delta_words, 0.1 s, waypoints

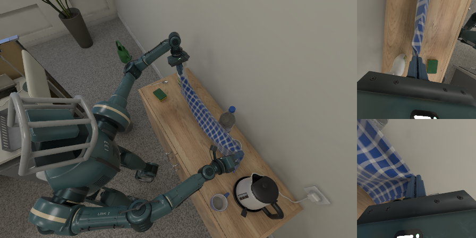R 270 813 252, 84 25 48, 35 -93 -13, 2. L -15 805 773, 12 97 -21, -88 1 -48, 2. Camera 1855, -3 88 48, 100 3 0

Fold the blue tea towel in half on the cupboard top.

R left 1 tipaway 0 open 3 L left 1 tipnear 1 open 1
